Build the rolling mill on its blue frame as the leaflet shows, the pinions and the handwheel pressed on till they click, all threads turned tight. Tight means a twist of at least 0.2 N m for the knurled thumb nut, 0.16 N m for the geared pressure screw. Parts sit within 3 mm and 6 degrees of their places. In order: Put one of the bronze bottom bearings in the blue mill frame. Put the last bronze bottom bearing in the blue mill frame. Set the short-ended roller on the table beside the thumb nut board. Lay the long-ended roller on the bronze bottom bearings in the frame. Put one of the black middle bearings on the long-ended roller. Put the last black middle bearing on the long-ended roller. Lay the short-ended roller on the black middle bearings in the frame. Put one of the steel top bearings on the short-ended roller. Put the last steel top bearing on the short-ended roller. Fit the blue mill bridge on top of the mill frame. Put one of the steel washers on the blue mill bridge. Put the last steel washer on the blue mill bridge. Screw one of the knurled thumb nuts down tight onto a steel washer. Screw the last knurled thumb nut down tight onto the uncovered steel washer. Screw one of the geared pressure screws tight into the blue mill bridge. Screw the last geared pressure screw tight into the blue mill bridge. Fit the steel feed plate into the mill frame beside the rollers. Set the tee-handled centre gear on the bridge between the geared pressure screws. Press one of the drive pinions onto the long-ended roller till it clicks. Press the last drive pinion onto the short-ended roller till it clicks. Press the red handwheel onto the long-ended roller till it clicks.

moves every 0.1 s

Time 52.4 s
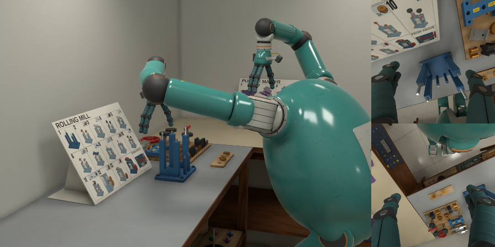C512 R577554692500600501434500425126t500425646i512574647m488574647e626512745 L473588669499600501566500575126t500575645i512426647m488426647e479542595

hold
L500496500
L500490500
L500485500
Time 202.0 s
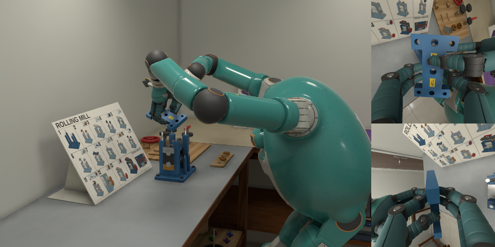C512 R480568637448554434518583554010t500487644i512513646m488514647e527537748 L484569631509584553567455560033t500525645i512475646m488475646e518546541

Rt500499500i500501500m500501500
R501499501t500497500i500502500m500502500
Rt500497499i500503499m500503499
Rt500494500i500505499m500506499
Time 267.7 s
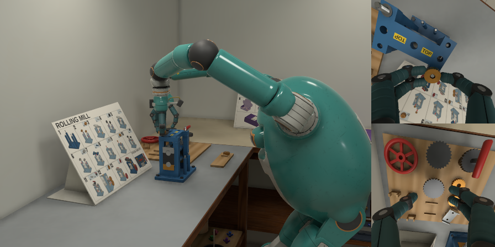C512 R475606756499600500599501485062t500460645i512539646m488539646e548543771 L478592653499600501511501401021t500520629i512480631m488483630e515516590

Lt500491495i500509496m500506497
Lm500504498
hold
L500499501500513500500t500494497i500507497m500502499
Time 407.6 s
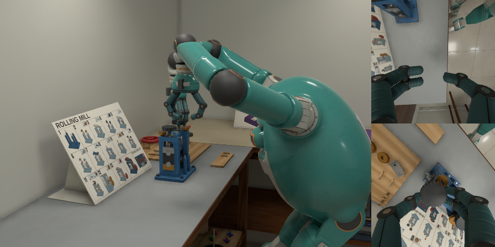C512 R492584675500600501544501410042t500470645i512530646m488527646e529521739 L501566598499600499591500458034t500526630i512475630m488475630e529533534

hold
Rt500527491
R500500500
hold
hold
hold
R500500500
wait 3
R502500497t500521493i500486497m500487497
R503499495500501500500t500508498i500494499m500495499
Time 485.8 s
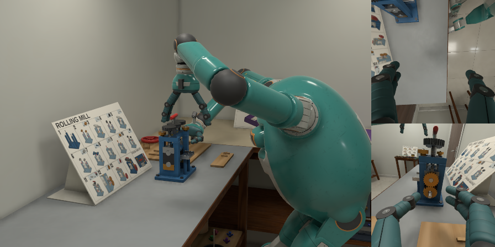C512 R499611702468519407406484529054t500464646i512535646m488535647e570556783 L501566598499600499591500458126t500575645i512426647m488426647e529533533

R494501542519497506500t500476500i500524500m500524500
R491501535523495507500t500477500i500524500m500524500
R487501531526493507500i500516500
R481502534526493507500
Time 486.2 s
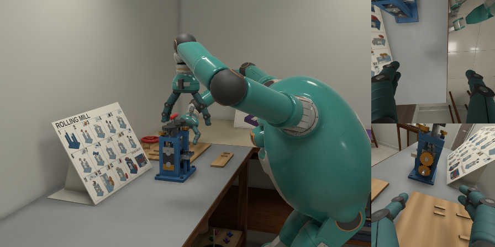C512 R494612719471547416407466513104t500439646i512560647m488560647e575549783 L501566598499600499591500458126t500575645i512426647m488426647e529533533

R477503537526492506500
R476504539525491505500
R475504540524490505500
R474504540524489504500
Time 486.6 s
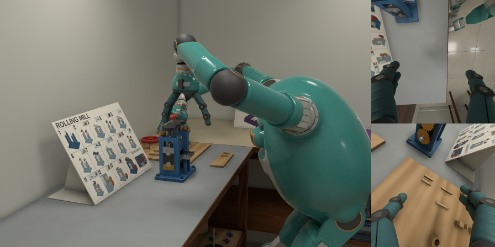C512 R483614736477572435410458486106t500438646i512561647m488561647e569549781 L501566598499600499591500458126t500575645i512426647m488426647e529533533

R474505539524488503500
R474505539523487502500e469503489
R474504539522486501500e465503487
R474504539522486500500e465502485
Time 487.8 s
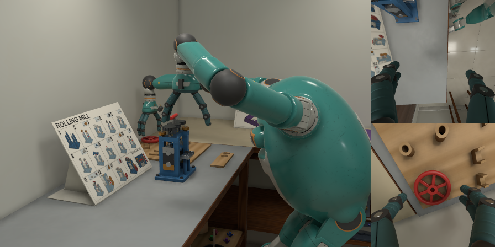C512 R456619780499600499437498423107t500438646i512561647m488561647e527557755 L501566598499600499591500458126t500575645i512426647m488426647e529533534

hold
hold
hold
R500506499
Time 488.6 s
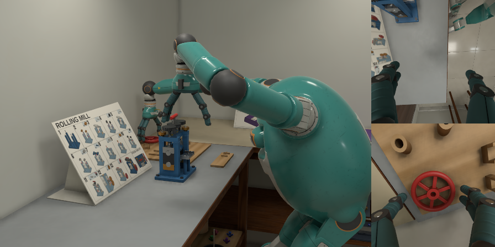C512 R456626780499600500437499422107t500438646i512561647m488561647e527560756 L501566598499600499591500458126t500575645i512426647m488426647e529533534

R500511500
R500506500
hold
hold
Rt500510500i500492500m500493500
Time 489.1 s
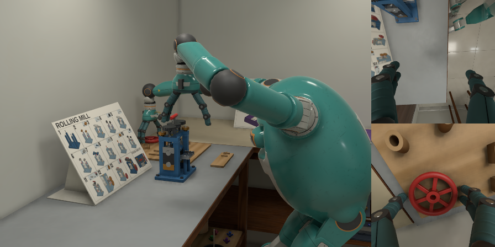C512 R456628780499600501437500422106t500438646i512561647m488561647e527562755 L501566598499600499591500458126t500575645i512426647m488426647e529533533

Rt500513500i500488500m500489500
Rm500489500
Rt500502500i500488500m500489500
Ri500495500m500497500
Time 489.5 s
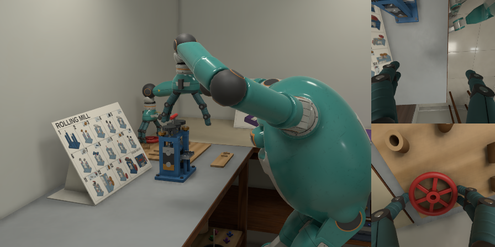C512 R456628780499600501437500422090t500446646i512553647m488553647e527562755 L501566598499600499591500458126t500575645i512426647m488426647e529533533

Rt500517501i500486501m500487501
Rt500535497i500478499m500478499
Rt500539495i500474498m500475498
Rt500540493i500469496m500470496
Rt500540492
Rt500540493m500469497
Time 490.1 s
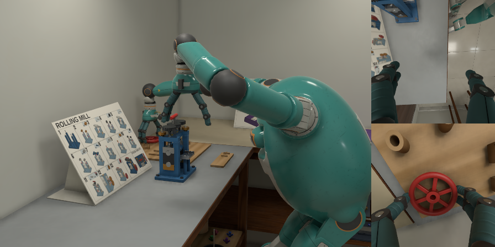C512 R456628780499600501437500422087t500447646i512551647m488551647e527562755 L501566598499600499591500458126t500575645i512426647m488426647e529533534

Rt500539493i500468496
hold
R500494500499501500500 L499501501t500494500i500505500m500505500
R500485500497502501500 L498504502502500499500
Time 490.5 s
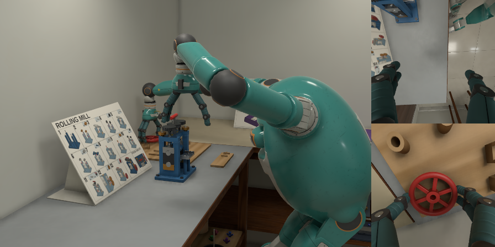C512 R456626780498600500436499423087t500447646i512551647m488551647e527561755 L501567598500600500591500458126t500572645i512429647m488428647e529533534

R502472498492506502500 L498506503m500505500
R507461493486511503500 L498506503502499499500t500496500i500504500m500504500
R512462487481514504500 L497506503503499499500t500497500i500504500m500505500
R517472480479515504500 L497506503503500499500t500497500
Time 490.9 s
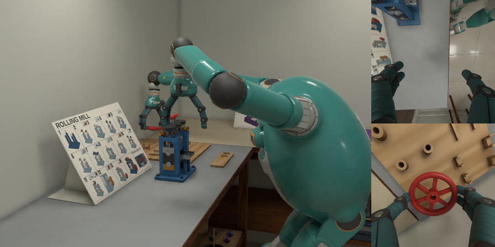C512 R460612775491597478425479437087t500447646i512551647m488551647e533555761 L500569600501600504591500458115t500567645i512434647m488435647e528535533

R521485474477516502500 L497507504503500499500t500497500i500503500m500504500
R524494470475517501500 L495510506504499499500t500497500i500503500m500504500
R527501466474516500500 L494512507505499499500t500497500i500503500m500504500
R530504461475515498500 L494512507505500498500t500497500i500503500m500504500
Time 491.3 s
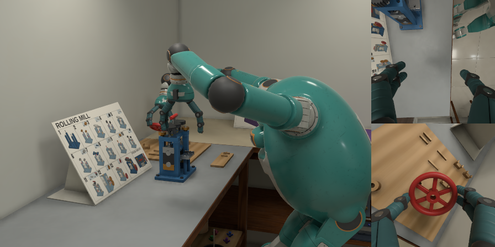C512 R470609761481583448413461468087t500447646i512551647m488551647e551554775 L497574603503599510591501459107t500563646i512438647m488439647e528537533

R532506458475514497500 L494512507505500498500t500497500i500503500m500504500
R532507457475512496500 L494513507506499498500t500497500i500503500m500504500
R532507458474511495500 L494513507506499498500t500497500i500503500m500504500
R532507457474510495500 L494514507505499498500t500497500i500503500m500504500
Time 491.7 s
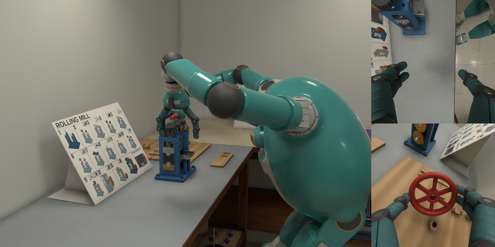C512 R484611741475561425408461500087t500447646i512551647m488551647e568552781 L495580606506598518592502460100t500559646i512441647m488444647e527541532

R532508457474509494500 L494514508505499498500t500497500i500503500m500504500
R532508457474508493500 L494513508506499498500t500497500i500503500m500504500
R530508459474507492500 L494514508506499498500t500497500i500503500m500505500
R527508462472506492500 L494514508506500498500t500497500i500503500m500505500e499506499
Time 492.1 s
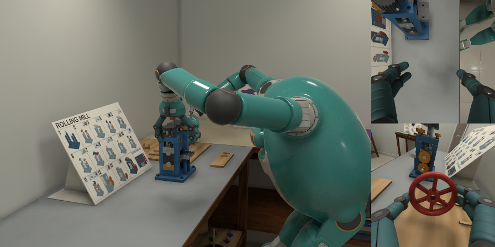C512 R496614725470536412406474521087t500447646i512551647m488551647e575552783 L492585609509596526592502461094t500557646i512444647m488448647e526545532

R521509461473505492500e492515500 L493514508506500498500t500497500i500504500m500505500
R513510458476503492500e485523500 L493514508506499498500t500497500m500505500
R504511455481501494500 L493514507506499498500t500497500i500504500m500505500
R495513457486500495500 L493513507506499498500t500497500i500504500m500505500
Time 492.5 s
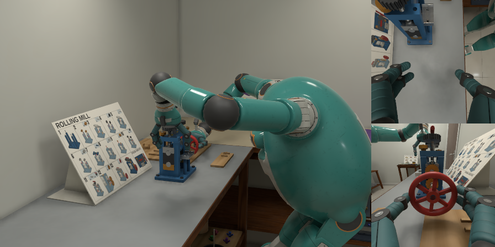C512 R502618704469504405405496531087t500447646i512551647m488551647e570562783 L489592613512593535592503462085t500553646i512448647m488454647e525549532

R491511464491500497500 L494514508505499498500t500496500m500505500
R492508475 L494514508505499498500t500496500i500504500m500505500
R495504485499500500500 L494514508506499498500t500496500i500504500m500505500
L494514508506500498500t500496500i500504500m500505500
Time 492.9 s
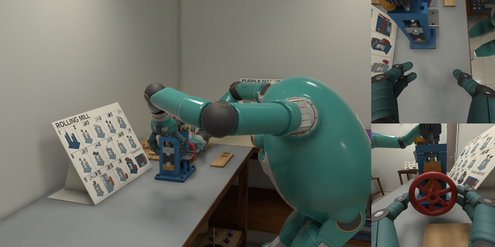C512 R499621694469499405405500531087t500447646i512551647m488551647e563572781 L486598617515589543593503463075t500549646i512452647m488459647e523553532

L494514507506500498500i500504500m500505500
L494514508506499498500t500497500i500504500m500505500
L493514508506499498500t500497500i500504500m500505500e497508503
L494514508506499497500t500496500i500505500m500505500
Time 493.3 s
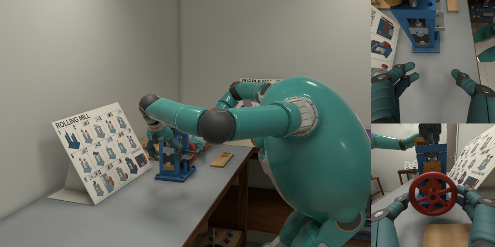C512 R499621694469499405405499531087t500447646i512551647m488551647e563571781 L483604621517584551593503464067t500545646i512457647m488465647e522558533

L495513508506499497500t500495500m500505500
L496514509507499497500t500495500i500505500m500505500
L495513508507499497500t500495500i500505500m500505500
L495513508507499497500t500495500i500505500m500505500
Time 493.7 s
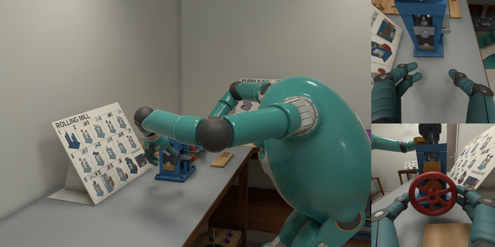C512 R499621694469500405405499531087t500447646i512551647m488551647e563571781 L481610625521578560594502466056t500539646i512462647m488470647e521564535

L496512509507499498500t500495500i500505500m500505500
L498512509506499498500t500495500i500505500m500505500
L500511510504500498500t500495500i500505500m500505500
L501510511504500499500t500495500i500505500m500505500
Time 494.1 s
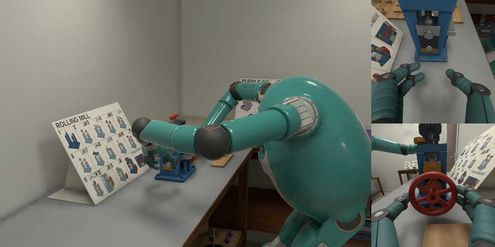C512 R499621694469500405405499531087t500447646i512551647m488551647e563571781 L480615629522572566594502466045t500534646i512467647m488476647e520570536

L501510510504499499500t500495500i500506500m500505500
L500509510503499498500t500495500i500506500m500505500
L500508509503500498500t500495500i500506500m500505500
L501506507t500495500i500506500m500505500
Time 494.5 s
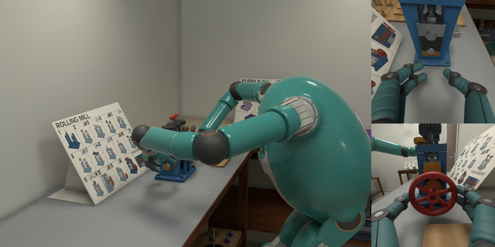C512 R499621694469500405405499531087t500447646i512551647m488551647e563571781 L481618633524568569594501467035t500529646i512473647m488481647e519574538

L501504505502500500500t500495500i500506500m500505500
L502503504502500499500t500495500i500506500m500505500
L502503504502499499500t500495500i500506500m500506500
L501503504502499499500t500495500i500506500m500506500
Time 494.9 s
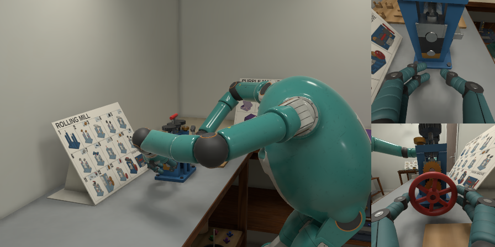C512 R499621694469500405405499531087t500447646i512551647m488551647e563571781 L481620635524566571594501467023t500523646i512480647m488486647e519576539

L501503503t500495500i500506500m500506500
Lt500495500i500506500m500506500
Lt500495500i500506500m500506500
Lt500495500i500506500
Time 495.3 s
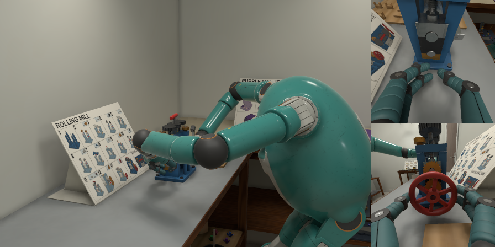C512 R499621694469499405405499531087t500447646i512551647m488551647e563571781 L481620636524565572595501467009t500516646i512487647m488494647e518577539

Lt500495500i500506500
Lt500495500i500506500
R500500498 Lt500495500i500506500
R500499496 Lt500495500i500505499
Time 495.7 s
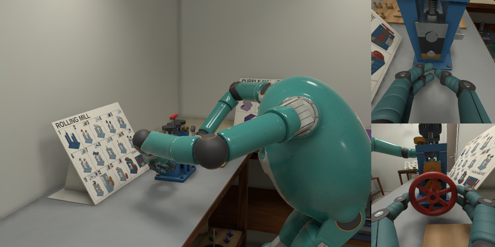C512 R499621694469499405405499531087t500447646i512551647m488551647e563572781 L481620636524565572595501467000t500510646i512494647m488496647e518577539

R499498495 Lt500495500
R498499495 Lt500497499i500504499m500503499
R498500495 Lt500488494i500511495m500510495
R498499495 Lt500477486i500519490m500519490
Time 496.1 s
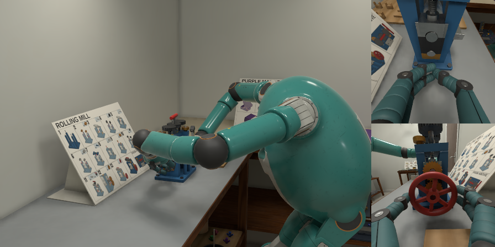C512 R499621691469499405405499531087t500447646i512551647m488551647e562572780 L481620636524565572595501467000t500506644i512498646m488498646e519577539

R498499495 Lt500474483i500520488m500521488
R499500494 Lt500482489i500514492m500514492
R499500494 Lt500490494i500508495m500508495
R498499495 Lt500497498i500503498m500503498
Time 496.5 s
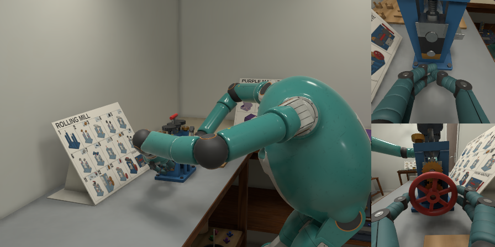C512 R498621689469500405405499531087t500447646i512551647m488551647e561573780 L481620636524565572595501467000t500503643i512499645m488499645e518577539

R498499495 Lt500503501i500498501m500498501
R499500494 Lt500503501i500498501m500498501
R499500496
R500500498 Lt500501500
R500500500
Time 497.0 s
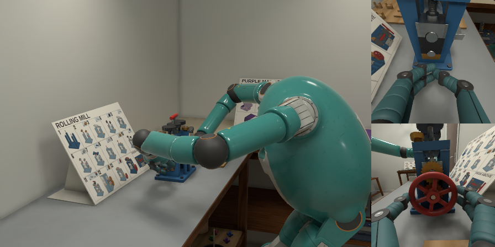C512 R497621688469499405405499531087t500447646i512551647m488551647e561574779 L481620636524565572595501467000t500506644i512498646m488498646e519577539

hold
hold
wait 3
L503501505
L505501510501499501500
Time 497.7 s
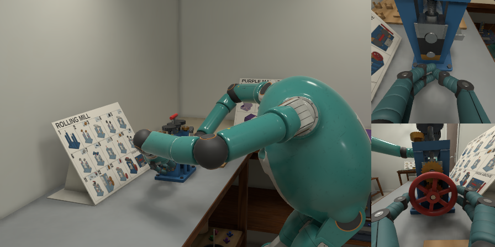C512 R497621688469500405405499531087t500447646i512551647m488551647e561574779 L482621637524565572595501468000t500506644i512498646m488498646e518577539

L505501511
L505501509
L503501508
R500500499 L503500507t500499500m500501500
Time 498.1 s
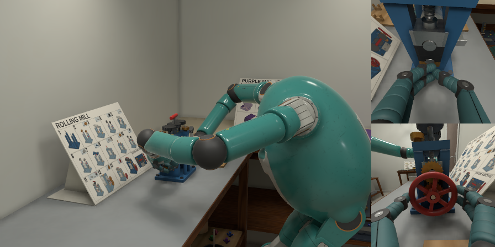C512 R497621688469500405405499531087t500447646i512551647m488551647e561574779 L484621641523565573595502468000t500506644i512498645m488498646e518578541

R499500497 L503500507
R499500494 L504499508
R498500492 L504499508i500499501
R497499490
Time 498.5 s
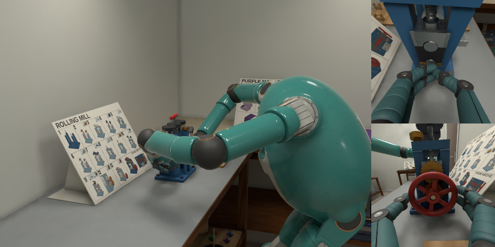C512 R497621687468500405405499532087t500447645i512550647m488551647e560574779 L483621642522565572595502469000t500506644i512499644m488498646e517578541

R497499488
R497499487499500500500 Lt500499500
R497500487 Lt500500499
R498500488 Lt500500499i500498502
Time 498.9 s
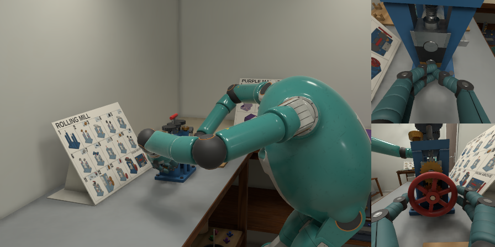C512 R497621687468499405405500532087t500447645i512550646m488551646e560575779 L483621642522565572595502469000t500507644i512499644m488498646e517578541

R499499492 Lt500500499
R500499495 Lt500500501
R500500495 Lt500500501
hold
hold
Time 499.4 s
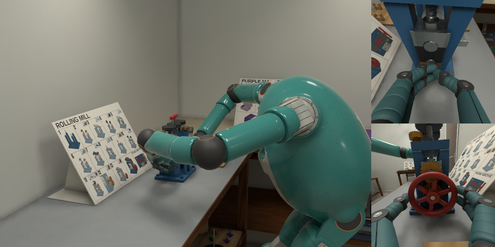C512 R497621687468499405405500532087t500447645i512550646m488551647e560574779 L483621642522565573595502469000t500507644i512499644m488498646e517578541

R501499497
R501500499t500530498i500476499m500476499
R501500499t500510500i500492500m500492500 Li500498502
Rt500499500i500501500m500501500 L503499505i500497502
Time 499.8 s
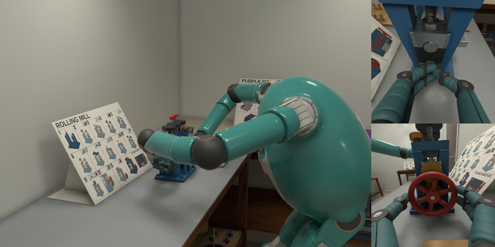C512 R497621688468499405405500532087t500447645i512550647m488551647e561574779 L484621642522565573595502469000t500507644i512499644m488498646e517578541

Rt500498500i500502500m500502500 L501499498t500506501i500491503m500493501
Rt500497500i500503500m500503500 L499499491t500518501i500478503m500481501
Rt500496500i500503500m500503500 L495499484t500525501i500476502m500476501
Rt500491500i500510500m500510500 L493498480i500477500m500477500
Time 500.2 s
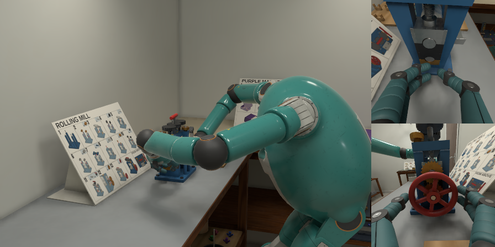C512 R497621688468499405405500532094t500443645i512554646m488555646e561574779 L483621639523565573595502468020t500521646i512483647m488485647e519578539

Rt500493500 L493495479
R501500501t500496500i500505500m500505500 L493489480
R503500508 L492480478t500501500
R506500516501500500500t500501501m500498500 L491472476i500499500e505482490
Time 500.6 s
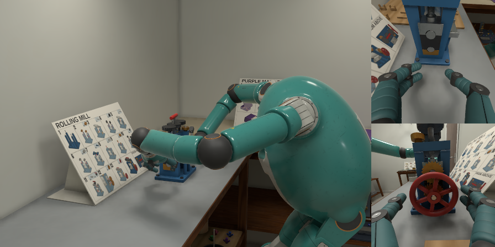C512 R498621689468499405405500532108t500437645i512562647m488562647e561574780 L480616629523565573595502468045t500532645i512469647m488470647e521575535

R508499523503500499500 L490466473t500499500m500499500e505479490
R510496527506500498500 L490464472i500501500e506481491
R513487529511500496500 L491465474
R516478529514500495500 L492469477
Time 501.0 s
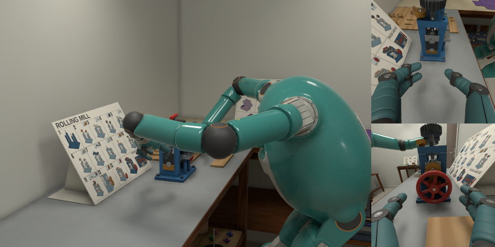C512 R502618700468509406405500532106t500438646i512561647m488561647e569563783 L476600617523565573595502468045t500532645i512469647m488470647e524567531

R518470522515499495500 L494479483
R516464513514499495500 L496486489
R511470507511500496500 L498493495
R507481505507500497500
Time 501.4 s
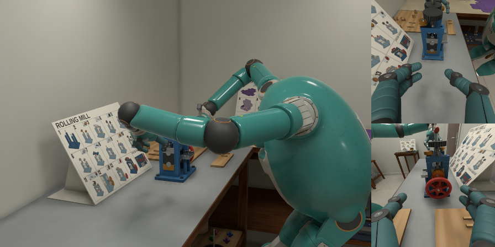C512 R509605707469531410405499532106t500438646i512561647m488561647e583544783 L474593612523565573595502468045t500532645i512470647m488470647e524564530

R503491503
R501497501501499500500
hold
R500500499500500500500
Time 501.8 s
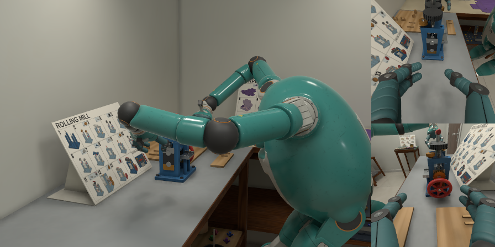C512 R510603708470534411405499532106t500438646i512561647m488561647e585542782 L474593612523565573595502468045t500532645i512470647m488470647e524564531

hold
R500500500
hold
hold
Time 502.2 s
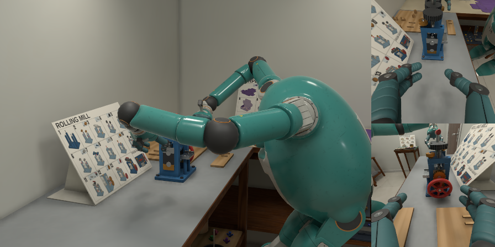C512 R510603708470534411405500532106t500438646i512561647m488561647e585542782 L474593612523565573595502468045t500532645i512470647m488470647e524564531

hold
hold
hold
hold
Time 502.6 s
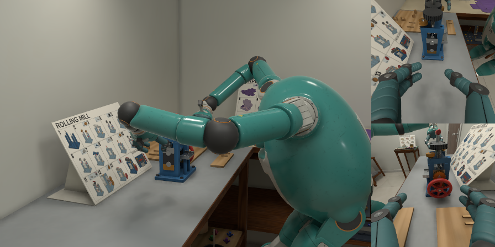C512 R510603708470534411405500532106t500438646i512561647m488561647e585542782 L474594612523565573595502468045t500532645i512470647m488470647e524564531

done
